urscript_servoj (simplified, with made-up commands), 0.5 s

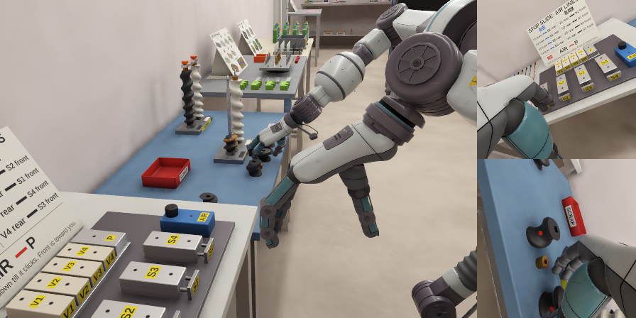R joints 73 93 -83 113 7 -32 49, 572 -623 36, 20 -49 -85, 94 33 4, 68, tips 21 14 153, 34 102 155, 9 102 154. L joints 76 87 -38 139 66 -75 54, 543 345 329, 0 0 -100, -100 0 0, 119, tips 22 14 152, 30 -130 154, 6 -130 154. Torso joints 421. Base. Camera 650 850 664, 2 -92 -40, -100 0 -4
right: servoj([1.2787, 1.6179, -1.4451, 1.9784, 0.1226, -0.5591, 0.8529])
right: rq_move(109)
right: set_thumb([0.021, 0.014, 0.153])
right: set_index([0.034, 0.102, 0.155])
right: set_middle([0.009, 0.102, 0.154])
left: servoj([1.3238, 1.5180, -0.6651, 2.4347, 1.1572, -1.3083, 0.9395])
left: rq_move(0)
left: set_thumb([0.022, 0.014, 0.152])
left: set_index([0.030, -0.130, 0.154])
left: set_middle([0.006, -0.130, 0.154])
set_torso([0.421])
set_base([0.000, 0.000, 0.0000])

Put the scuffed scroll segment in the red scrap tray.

right: servoj([1.3204, 1.5800, -1.3114, 1.9979, 0.4373, -0.6671, 0.5741])
left: servoj([1.3243, 1.5158, -0.6650, 2.4340, 1.1565, -1.3103, 0.9394])
